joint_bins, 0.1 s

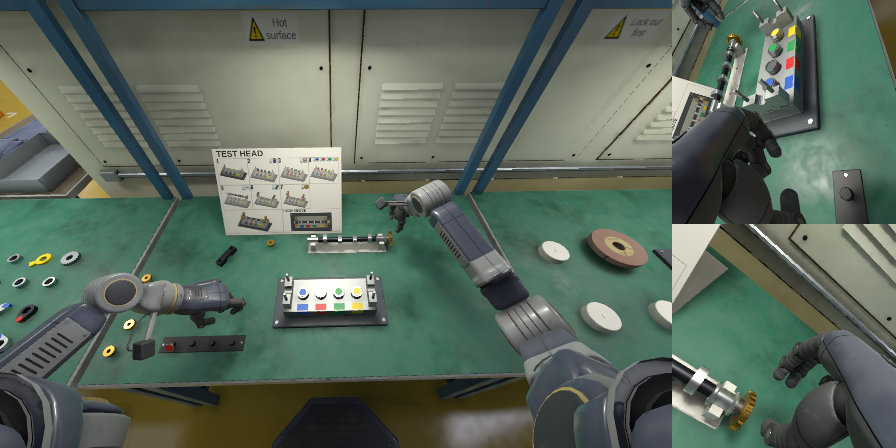R joints 35 48 -61 75 27 -66 24, 624 -201 125, 0 0 -100, 100 2 0, 40, tips 15 19 124, 24 74 126, 6 74 125, -10 40 66, -21 39 60. L joints 97 67 -111 109 93 -56 -59, 339 265 108, 0 0 -100, -43 90 0, 20, tips 16 -22 106, 17 -71 107, 6 -43 74, -10 -40 66, -21 -39 60. Torso joints 652. Base. Camera 111 -1 710, 66 -1 -75, -2 -100 0

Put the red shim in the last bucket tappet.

128 128 128 128 128 128 128 106 128 128 128 128 128 128 128 128 128 128 128 128 128 128 128 130 128 131 113 139 114 99 54 128 128 128 128 128 128 128 128 128 128 128 128 128 128 128 128 128 128 128
